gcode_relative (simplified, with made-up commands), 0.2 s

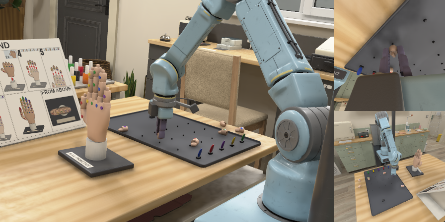R 535 -95 37, 0 0 -100, 86 -51 0, 16. Base. Camera -269 901 466, 60 -75 -27, -76 -64 10

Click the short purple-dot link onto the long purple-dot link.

G91 G1 X-0.5 Y9.9 Z30.7 A0.0 B-0.1 C-4.3 S0.1
